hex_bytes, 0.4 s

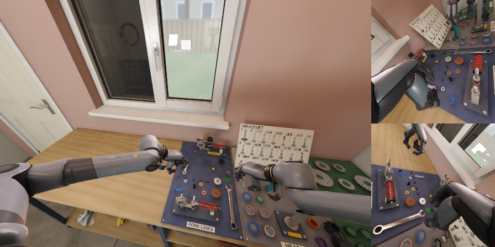R 260 530 294, -1 100 1, -53 -1 85, 39, tips 17 19 124, 26 74 125, 6 75 125, -15 74 121. L -41 552 372, 5 99 -12, -80 -4 -60, 11, tips 17 -27 108, 26 -66 109, 6 -44 75, -13 -40 67. Base. Camera 729, 0 58 81, 100 0 0

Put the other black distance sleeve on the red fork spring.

5F15DF6AC80080080096D8008008008008008008008008008008008008F55C0BE67D9867824E20800800800800800800800800800800800800800800800
